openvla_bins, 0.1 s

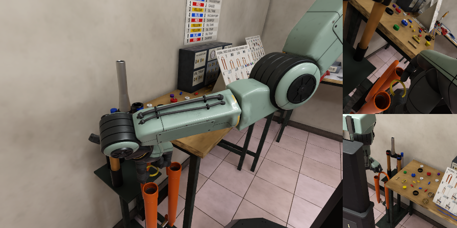R -57 178 566, -1 86 51, 50 -44 75, 21, tips 22 28 129, 23 83 131, 8 54 76, -14 51 67. Base. Camera 622, 3 -88 -48

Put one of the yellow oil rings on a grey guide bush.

127 131 128 128 128 128 12 128 128 128 128 128 128 128 128 128 128 128 128 128 128 128
